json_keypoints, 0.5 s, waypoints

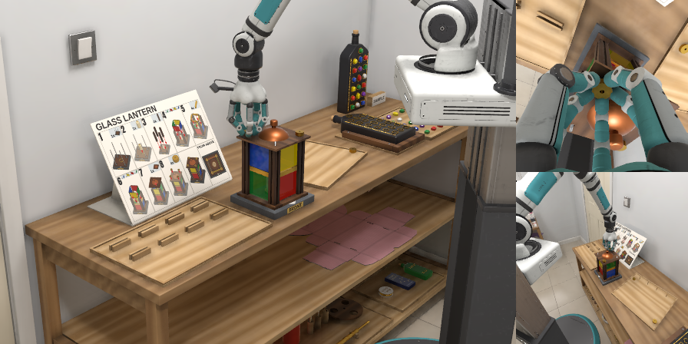R 548 -217 226, 0 0 -100, -90 -44 0, 19, tips 0 -18 145, 17 -6 146, 11 14 146, -10 13 146, -16 -6 146. Base. Camera 449 1872 988, 3 -92 -39, -100 -4 1
{"arm": {"points": [548.2, -216.7, 346.0, 565.6, -208.6, 225.9, 530.5, -225.8, 226.0], "thumb": [0.0, -18.3, 145.2], "index": [16.9, -5.5, 146.4], "middle": [10.8, 14.3, 146.1], "ring": [-9.8, 13.4, 145.9], "little": [-16.1, -5.7, 146.4]}, "base": [0.0, 0.0, 0.000]}

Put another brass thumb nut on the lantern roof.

{"arm": {"points": [548.0, -217.0, 345.4, 568.5, -221.3, 225.4, 527.0, -213.0, 225.5], "thumb": [0.0, -20.2, 145.2], "index": [17.8, -5.6, 146.4], "middle": [12.1, 15.9, 146.4], "ring": [-9.8, 14.4, 146.0], "little": [-17.8, -6.0, 146.4]}, "base": [0.0, -0.1, 0.000]}
